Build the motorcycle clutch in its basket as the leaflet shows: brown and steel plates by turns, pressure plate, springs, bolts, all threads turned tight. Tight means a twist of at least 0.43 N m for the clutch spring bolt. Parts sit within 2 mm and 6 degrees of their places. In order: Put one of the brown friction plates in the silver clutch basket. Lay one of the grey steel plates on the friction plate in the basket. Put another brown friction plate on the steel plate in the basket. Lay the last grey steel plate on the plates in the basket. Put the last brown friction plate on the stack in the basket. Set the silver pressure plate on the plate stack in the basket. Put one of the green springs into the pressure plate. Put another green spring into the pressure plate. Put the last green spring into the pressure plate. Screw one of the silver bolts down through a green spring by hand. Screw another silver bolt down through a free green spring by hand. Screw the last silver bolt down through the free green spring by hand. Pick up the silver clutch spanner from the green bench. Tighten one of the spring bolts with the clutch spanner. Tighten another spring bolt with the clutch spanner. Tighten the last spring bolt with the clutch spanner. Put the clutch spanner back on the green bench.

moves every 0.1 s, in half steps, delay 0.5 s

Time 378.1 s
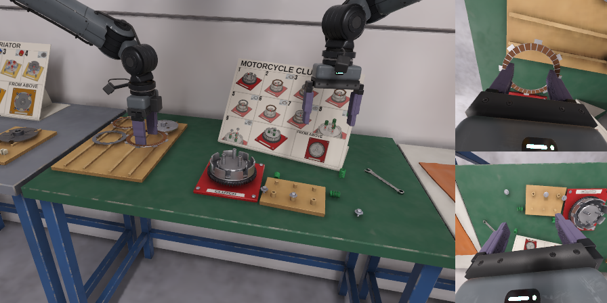C527 R562568424499599488400500504094e612477381 L451596454500600500521501598067e378494442

L602500481
L599500481
L595498482
L574498486
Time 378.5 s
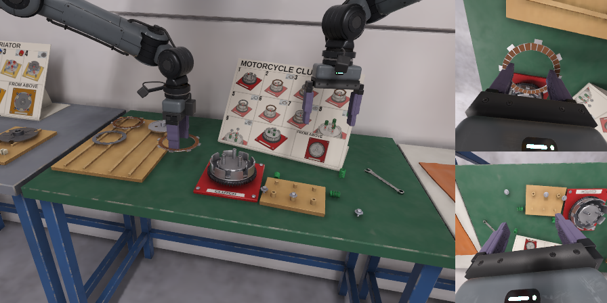C527 R562568424499599488400500504094e612477381 L474596450500600499521501598067e395504441

L548500489
L521500496
L507500499
hold
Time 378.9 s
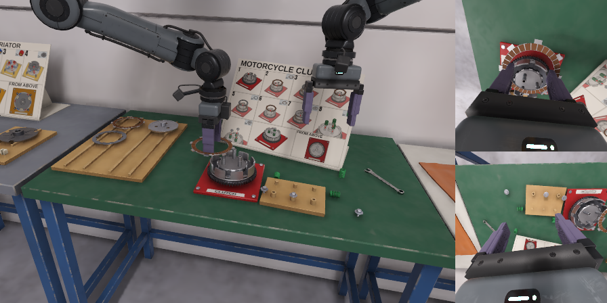C527 R562568424499599488400500504094e612477381 L496596446500600499521501598067e415509440

hold
hold
L497500503
L497504503
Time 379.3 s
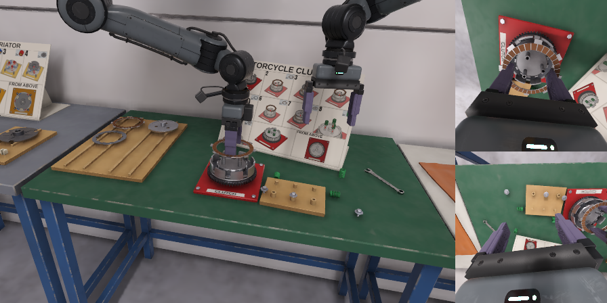C527 R562568424499599488400500504094e612477381 L508596443500600500521501598067e426510440

L499520501
L500536500
L500538500
L499532501
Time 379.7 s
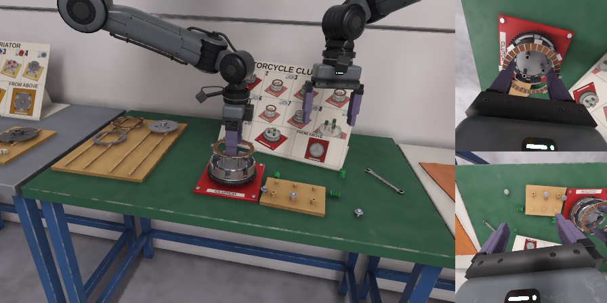C527 R562568424499599488400500504094e612477381 L508596443500600500521500598067e426510440

L500526500
L500520500
L500510500
L500502500
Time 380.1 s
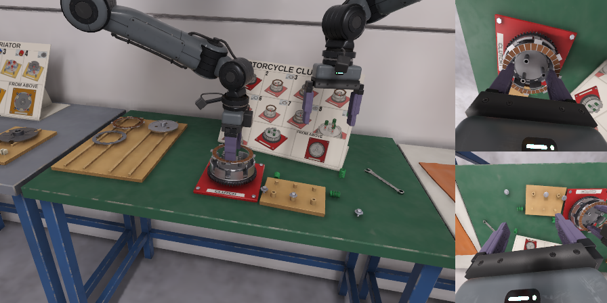C527 R562568424499599488400500504094e612477381 L508601443500600499521501598067e427510441

L500500500
L500500500500500500495
hold
hold
